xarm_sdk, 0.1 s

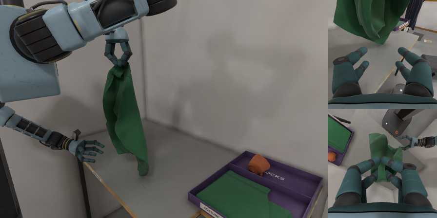R 353 -64 550, 0 0 -100, -57 82 0, 0, tips 19 -10 128, 19 5 128, -19 9 129, -19 -10 130. L 273 79 126, 59 -76 -28, -79 -62 0, 64, tips 18 41 131, 19 -40 131, -19 -40 131, -19 40 131. Base. Camera -54 -747 574, 66 70 -27, 72 -69 -3
right.set_servo_cartesian([353.0, -64.1, 550.2, -179.9, -0.3, -145.2])
right.set_gripper_position(0)
right.move_thumb(18.7, -9.7, 128.4)
right.move_index(18.6, 5.3, 127.5)
right.move_middle(-18.6, 8.5, 129.1)
right.move_ring(-18.6, -10.2, 129.5)
left.set_servo_cartesian([273.2, 78.9, 125.9, -179.7, -73.9, -52.1])
left.set_gripper_position(489)
left.move_thumb(18.4, 40.8, 131.3)
left.move_index(18.6, -39.8, 131.2)
left.move_middle(-18.6, -40.2, 131.2)
left.move_ring(-18.6, 40.0, 131.1)
base.move(0.0, 0.0, 0.0)

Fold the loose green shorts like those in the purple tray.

right.set_servo_cartesian([352.9, -64.1, 551.0, -179.8, -0.1, -145.3])
right.set_gripper_position(4)
right.move_thumb(18.5, 2.9, 122.4)
right.move_index(18.6, -13.3, 116.6)
right.move_middle(-18.6, -14.5, 115.8)
right.move_ring(-18.6, 13.5, 116.3)
left.set_servo_cartesian([292.5, 70.7, 139.0, -180.3, -76.8, -50.6])
left.set_gripper_position(558)
left.move_thumb(18.4, 45.8, 131.2)
left.move_index(18.6, -45.8, 131.2)
left.move_middle(-18.6, -46.2, 131.2)
left.move_ring(-18.6, 46.1, 131.1)
base.move(0.2, -0.1, 0.0)
